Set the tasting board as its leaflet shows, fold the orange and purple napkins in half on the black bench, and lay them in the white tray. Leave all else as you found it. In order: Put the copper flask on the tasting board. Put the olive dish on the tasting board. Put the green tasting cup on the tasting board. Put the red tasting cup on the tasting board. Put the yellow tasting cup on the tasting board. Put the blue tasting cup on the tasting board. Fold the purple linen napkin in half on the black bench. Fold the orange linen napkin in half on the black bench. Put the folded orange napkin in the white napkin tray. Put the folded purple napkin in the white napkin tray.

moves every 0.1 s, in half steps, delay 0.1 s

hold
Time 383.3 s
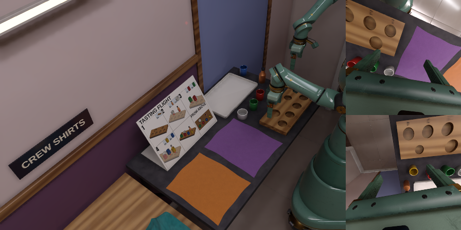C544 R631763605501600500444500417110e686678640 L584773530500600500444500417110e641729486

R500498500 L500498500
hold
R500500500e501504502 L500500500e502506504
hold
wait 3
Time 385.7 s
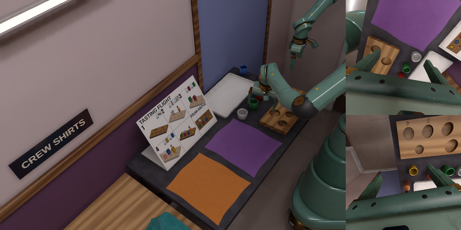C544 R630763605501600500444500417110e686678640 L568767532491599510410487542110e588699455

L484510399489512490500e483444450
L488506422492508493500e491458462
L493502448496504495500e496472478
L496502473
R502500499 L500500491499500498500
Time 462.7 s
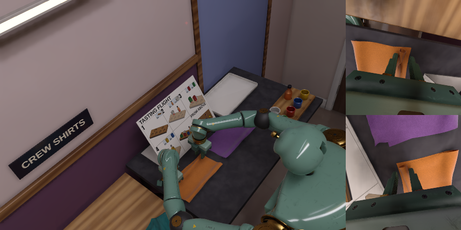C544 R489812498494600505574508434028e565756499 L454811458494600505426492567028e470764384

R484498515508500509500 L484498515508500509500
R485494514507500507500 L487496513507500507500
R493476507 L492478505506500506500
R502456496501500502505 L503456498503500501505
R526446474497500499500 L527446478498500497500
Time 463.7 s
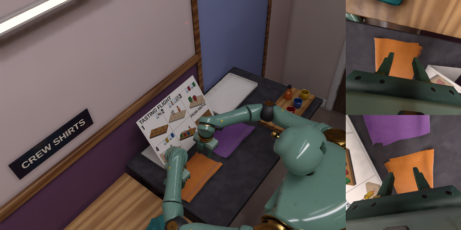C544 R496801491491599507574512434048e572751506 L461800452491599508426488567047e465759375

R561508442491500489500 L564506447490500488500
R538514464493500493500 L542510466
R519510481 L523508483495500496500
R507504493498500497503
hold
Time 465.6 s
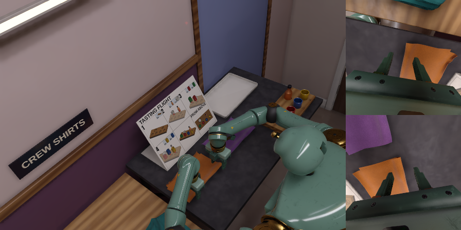C544 R511808477500600500574500433051e577757508 L478807440500600500426500567050e465762370

R500538500 L501536502
R502522499 L502522499501500502500
R502510499 L502510499
hold
hold
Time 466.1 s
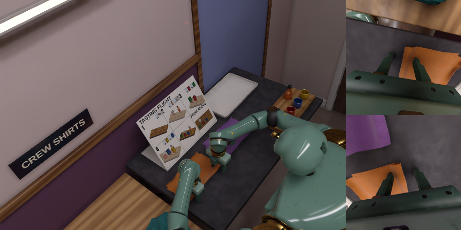C544 R511816477499600501574501433051e578762507 L477814441499600501426498567050e466767370

R498504504500500500487 L498504504499500498487
R493504507500500500474 L493502507499500498475
R490502511499500498500 L489502509
R491504508499500498488 L489502509500500500488
R489504509 L489502509500500500500
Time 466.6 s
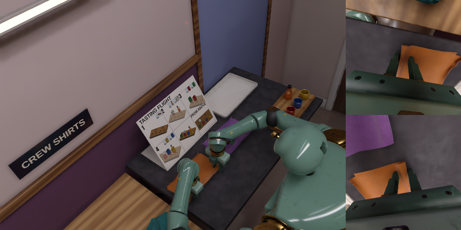C544 R510816478498600501574502433025e577762507 L476814442499600501426498567025e467767371

R489504509500500500493 L489502509500500500493
R489504512500500500493 L488502510500500500493
R489504512 L487502509500500500495
hold
R496502505500500500500 L494500502
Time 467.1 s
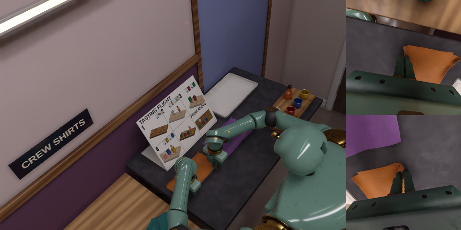C544 R508816481499600501574501433007e576761506 L474814445499600501426499567002e467767373

R496486505 L494484502498500501500
R495468508 L492466503
R494456506499500498500 L493456504
R498458504499500498495 L497460502499500498500
R498474501 L498474501
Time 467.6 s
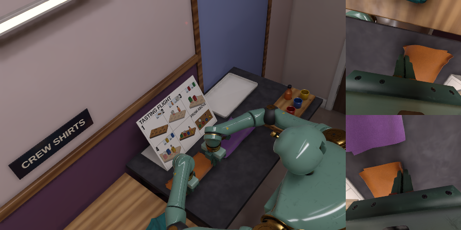C544 R506810482500600500574500433002e575758507 L472809446499600501426499567002e466763374

L498490501
R500498500
hold
hold
hold
R493478507 L494480506
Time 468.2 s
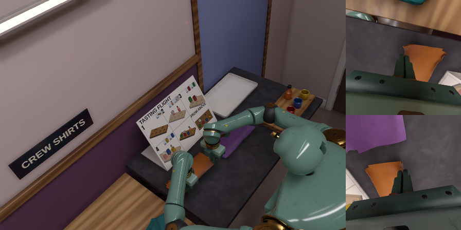C544 R506807482500600500574500433002e574756507 L472806447500600500426500567002e466761375

R484456515 L484456515
R476436522 L476436522
R472426527 L470426527
R466420531 L464422530
R464420533 L460420535
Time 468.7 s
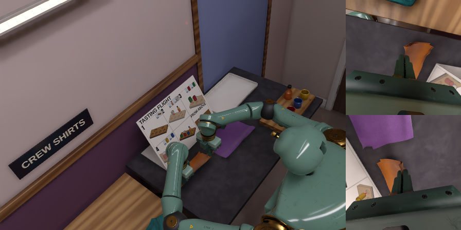C544 R501795487500600500574500433002e571747505 L467793451500600500426500567002e466752380

R465420539 L463420538e518450550
R476424541 L475424539e523454552
R522444534503500505500 L522446531502500506500
R570468524507500507500 L572470523505500508500
R602486518507500507500 L602490515505500508500
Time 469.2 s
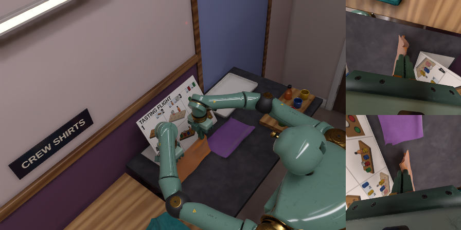C544 R495776497499600501574501433002e568733502 L461774460500600501426499567002e470740391

R607496512506500506500 L610498508506498506500
R606502510505498504500 L609502507506498506500
R608500509505500504500 L609502504506500506500
R611500510505500504500 L610502506506500506500
R605502509505500504500 L606502506506500506500e522492534
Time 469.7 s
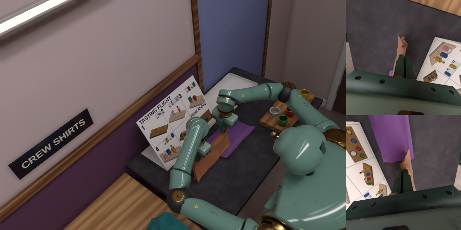C544 R522774501492599507574511434002e594735518 L489773464492599507426489566002e472736393

R581508508504500502500 L581504505
R553514504503500501500 L550508501501500502500
R524510501 L523506499
R509504499
hold
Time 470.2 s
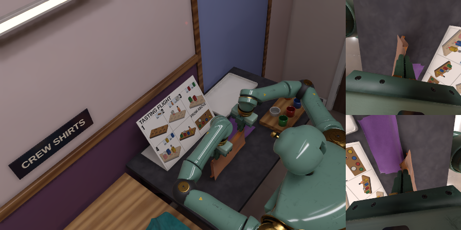C544 R540776503489599510574515434002e612738522 L507774465489599510426485566002e476734400

L501500497
hold
B501497500
R502500499 B503490500
B506482500
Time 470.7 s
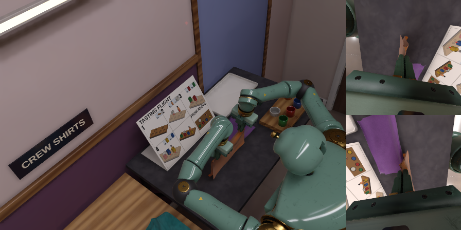C544 R540776502489599510574515434002e613738522 L508774465489599510426485566002e476734400

B509473500
B511465500
B513457500
B516451500
B518445500
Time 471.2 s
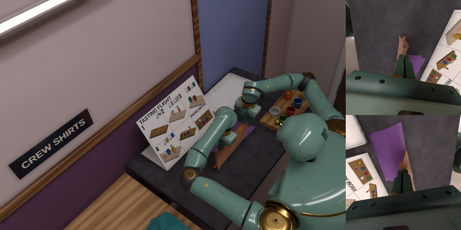C544 R546776515489599510574515434002e619738537 L513774478489599510426485566002e483735415

B519441500
B520437500
B520434499
B521432499
B521432500
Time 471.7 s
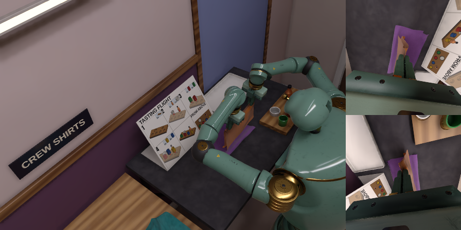C544 R561776549489599510574515434002e633738568 L528774512489599510426485566002e497735446

B521433500
B521435500
B519439500
B518443500
B516449500
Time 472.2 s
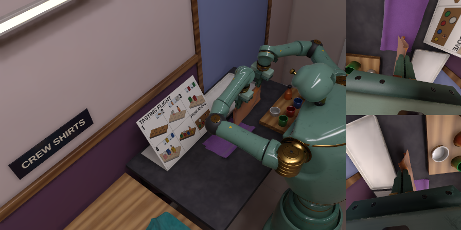C544 R575776579489599510574515434002e648738602 L542774542489599510426485566002e512735480

B514455500
B512462499
B510469499
B507478500
B505486500
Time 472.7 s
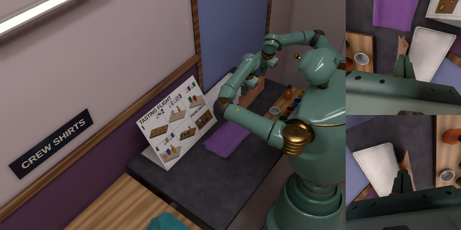C544 R586776605489599510574515434002e658738623 L553775568489599510426485566002e521734502

hold
hold
hold
hold
hold
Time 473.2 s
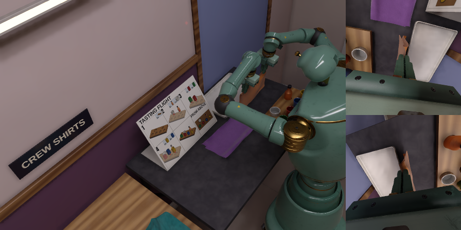C544 R587776608489599510574515434002e660738627 L555774571489599510426485566002e523735505

hold
hold
hold
R493516507502500503500 L492518505502500503500
R481536515506500506500 L483536514506500506500
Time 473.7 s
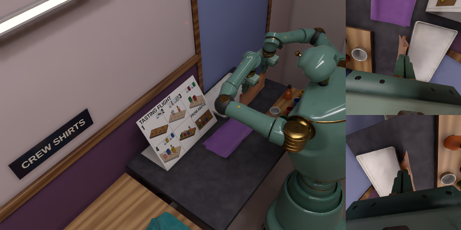C544 R587776608489599510574515434002e660738627 L555774571489599510426485566002e523735505

R469550525508498509500 L472552523507498507500
R460554533510498512500 L462556529509498511500
R456542538511500514500 L457544537511498514500
R453526542514500515500 L452528540514500515500
R452518543514500515500 L450520541514500515500
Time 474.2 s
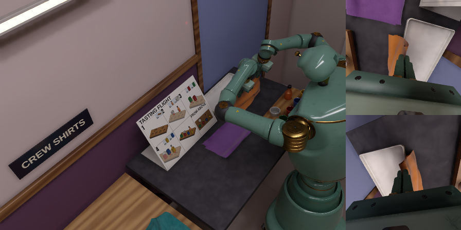C544 R580787614482597515573523436002e658746627 L548786576483597515427477564002e523745506

R452516543514500515500 L450518541514500515500e508538505
R452516543512500516500 L452518543512500516500
R455520541510500512500 L455520541511500514500
R459522536508500509500 L459524536508500509500
R460526533507500507500 L461528532506500506500
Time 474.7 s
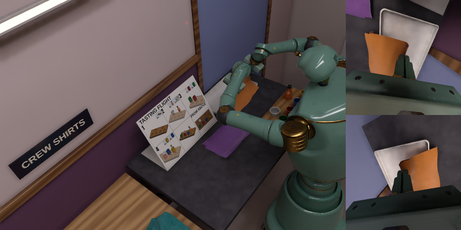C544 R566793626470592526569540439002e653751626 L534792589470592526431460560002e525754507

R463528531 L463530531
R467530531 L466532529
R469532529 L468534528
R466532529 L468532528
R466532529 L466532529
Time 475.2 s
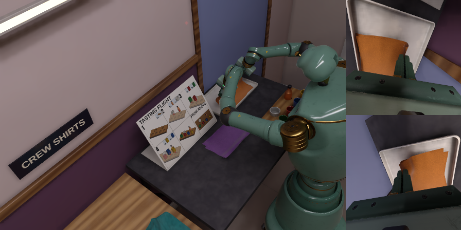C544 R557801634468590528568543440002e647756624 L524800597468591528432458560002e529759511

R468532528 L468534528
R471528526 L473530525
R475522521 L477524520
R486514511 L486512511
hold
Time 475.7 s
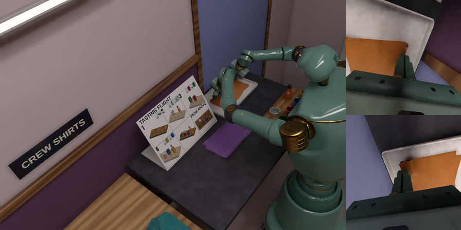C544 R548810641467590528568543440002e639760620 L516808604468591528432457559002e535761516

L500498500501500502500
hold
hold
R500498500500500500538 L500500500500500500538
hold
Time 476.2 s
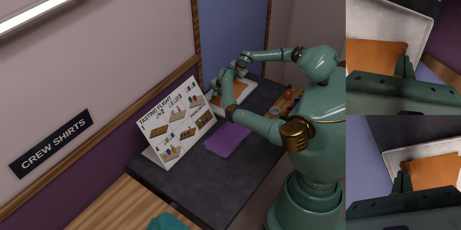C544 R548810642467590529568544441002e638760620 L515809604467590528432457559002e535761516

L502498499
hold
R502492499 L502490499
R502470499 L500468500
R503444493 L500444493
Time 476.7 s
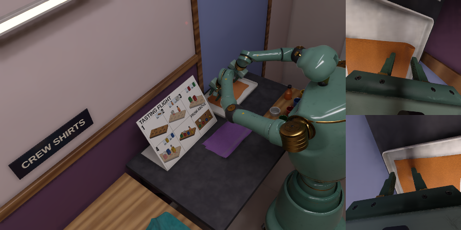C544 R548810642467590529568544441040e638760620 L515809604467590528432457559040e535761516

R508426471498500497500 L506428472499500498500
R515428445495500496500 L514430448495502496503
R522456417493502493500 L521458418493502493500
R531486397491502489503 L527488397489502490500e441502426
R532500387491502489500 L527504387488502489500
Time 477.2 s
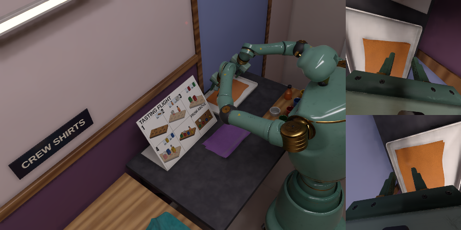C544 R551795631470592526568540439040e639752622 L518794594470591527432460561043e526756509

R531502385491502489500 L528504385488500489500
R532502384488502489500 L531506385488500489500
R530502383488500489500 L528506385488502489503
R525506384488500489500 L524506385488502489500
R520506383490502488503 L517508382487502487500
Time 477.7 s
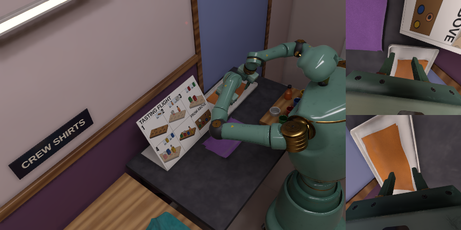C544 R559795601479596519571528435043e636751621 L525795565478596520430471565043e513756487

R514508382490502488500 L510510382487502487500
R507510381491502489500 L505512382487502487504
R501512380489502490500 L501512383488502489500
R498512382489502490500 L496512383488500489500
R496512383490502488500 L494514383488500489500
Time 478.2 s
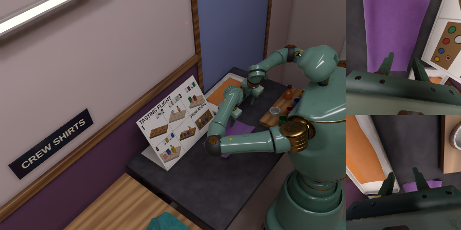C544 R562797570488599511571516432046e622753613 L527797534488599511429484568047e508754461

R496512383491500489504 L492514384488502489503
R496512383489500490500 L493514386488502489500
R497514395490502492500 L496512393491502489500
R498518423493502493500 L497510418492502491500
R499520451495500496500 L498510449
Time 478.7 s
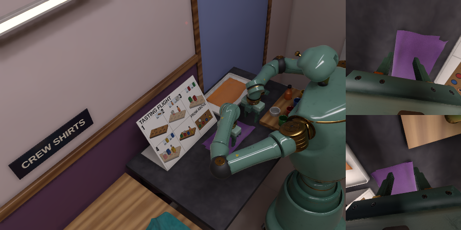C544 R561801540498600502571503430050e605758596 L525801504497600503429496570050e512752432

R500512478 L499506479496500498500
hold
hold
hold
R500520500 L506522501
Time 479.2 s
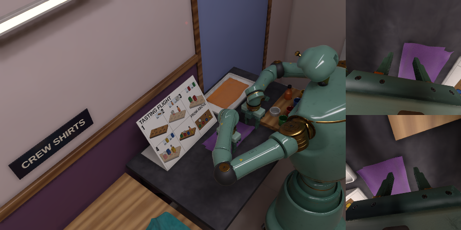C544 R561803534500600500571500430050e602760592 L525802498500600500429500570050e514751426

R499542498 L510542505500498500500
R500552500 L509552506
R502550499501498502500 L505548504503500501500
R502538499 L503536501
R502522499501500502500 L502522499501500502500
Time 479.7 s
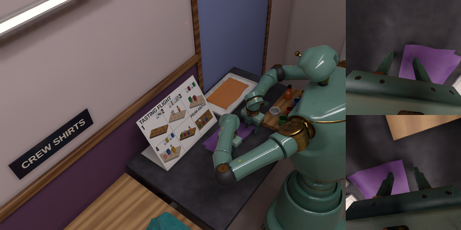C544 R560813533500600500572500430050e604766591 L526812499500600500429500570050e514756427

R500510500 L502510499
hold
hold
R496504505499500498487 L498504504500500500488
R491504508499500498475 L493502507499500498475
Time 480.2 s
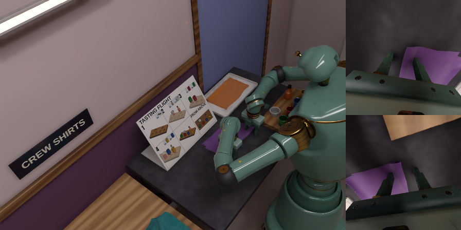C544 R561816533499600501572502430050e604768591 L526815499499600501428498570050e515757427

R489504512 L489502509499500498500
R494504509500500500488 L489502509500500500488
R490504511 L490504511
R489504512500500500493 L489504512500500500493
R487504513500500500493 L487504513500500500493
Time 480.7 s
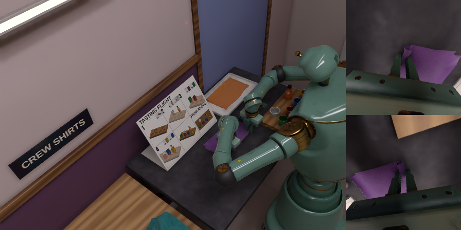C544 R559816535499600501572502430013e604767591 L524815501499600501428498570013e514757429

R487506513 L485506510
L489504505500500500495
R495502508 L492500503500500500500
R494486509500500500500 L493486504
R494468509499500498500 L492468505
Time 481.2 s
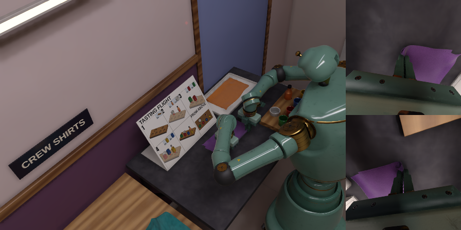C544 R557815537499600501572501430004e604767591 L523815503500600501429499570002e513758431

R497458507 L493456504497500499500
R499458506499500498495 L494458502
R498474504 L497474502
hold
hold
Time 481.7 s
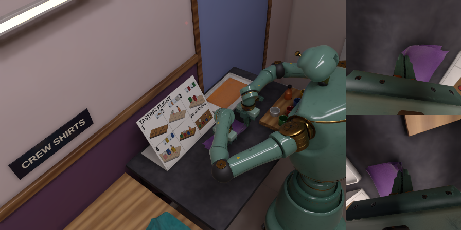C544 R555807539500600500572500430002e603761592 L521806504500600500429500570002e512754432

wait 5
R503500501
hold
hold
hold
R494478509 L493478507
R485454517 L485454517
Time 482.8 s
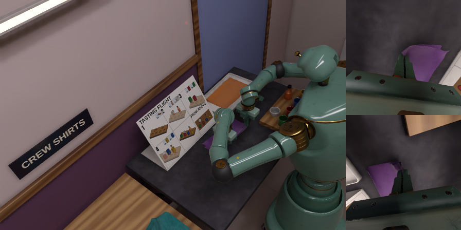C544 R555807539500600500572500430002e603761593 L521806504500600500429500570002e512754432

R477434524 L476434525
R471422528 L469424529
R465418534 L462420534
R463418538 L461420539
R465420546 L464422547
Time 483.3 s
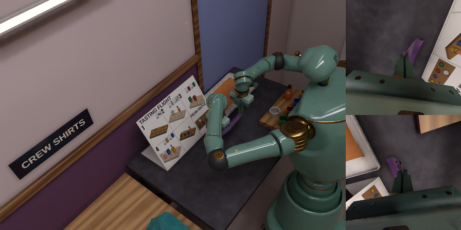C544 R547788547500600500572499430002e601748593 L513787512501600500429500570002e509747440

R475426554501500502500 L474428555
R509450570505500504500 L510450567502498503500e493476574
R547476584506498506500 L546476580504498507500
R567492590505498504500 L570494586504498507500
R573500588505498504500 L577500583504498507500
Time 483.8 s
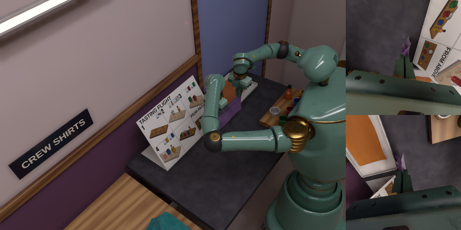C544 R549775565497600502572504431002e607736601 L515773530498600502428497569002e507738457

R574502586505498504500 L578504581506496506500
R574502586505498504500 L576504582506496506500
R575502587506498501500 L577502583506498506500
R575502587506498501500 L579502582506498506500e530498590
R573502588507498503500e599508539 L579504582508498505500e537502590
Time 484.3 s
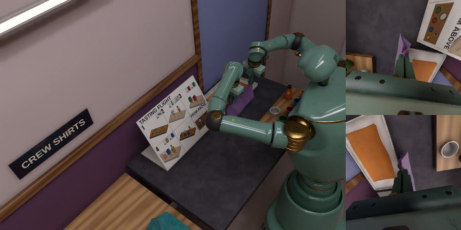C544 R568775588492600506573509433002e631737619 L535774552493600505427491567002e511735482

R571504588506498506500 L575506583508498505500e543502589
R559518584508498505500 L561520580507498507500e545510581
R540534577509498506500 L542536573508498509500e539526565
R506550561511500510500 L506554558512498511500e522548538
R474558545513500513500 L473560543515500512500
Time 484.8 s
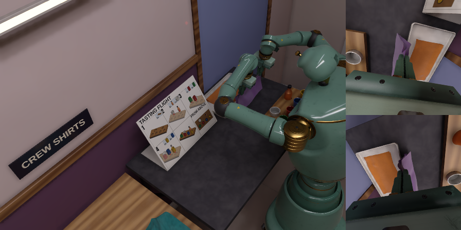C544 R583781610486598511574518435002e656741626 L551779573487599511426483565002e522736504

R453546542514500515500 L454550539516500514500
R447528543515500516500 L447532543515500516500
R447518546515500516500 L447522546514500517500
R447516546514500515500 L445520545515500516500
R447518544513500513500 L446522542514500515500
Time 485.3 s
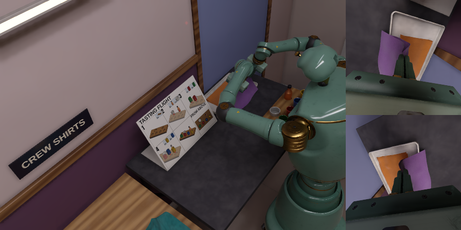C544 R572791621475594521571533438002e655749626 L540789584475595521429467562002e524748507

R449522540510500512500 L449526540510500512500
R456526538507502507500 L456530538507500507500
R459530536503502505500 L459532536505500504500
R460532533502500503500 L458534531
R460532530 L460536530
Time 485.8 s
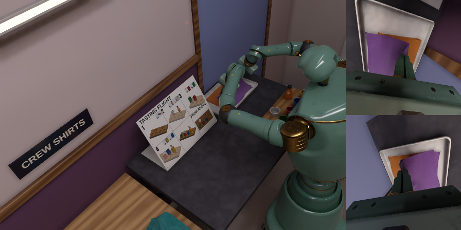C544 R560797632468590528568543440002e649755624 L528796595468591528432458560002e527755510

R462530529 L462534529
R463532531 L462534529
R465530527 L465532527
R472524523 L469528522
R483512514 L481516512
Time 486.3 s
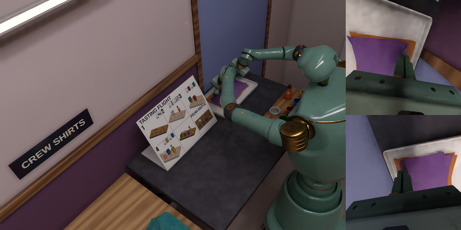C544 R549807641467590528568543441002e640759621 L517806604468591528432458560002e534758516

R492502503 L492506503
hold
hold
R500498500500500500538 L499500498501500502538
hold
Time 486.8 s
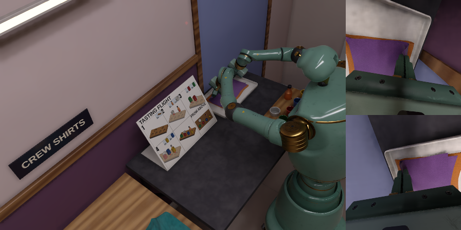C544 R548808642467590528568544441002e638760620 L515807605468590529432457560005e535759517

R501498497 L502498499500500500500
hold
hold
R500482500 L500482500
R502460499 L500462500
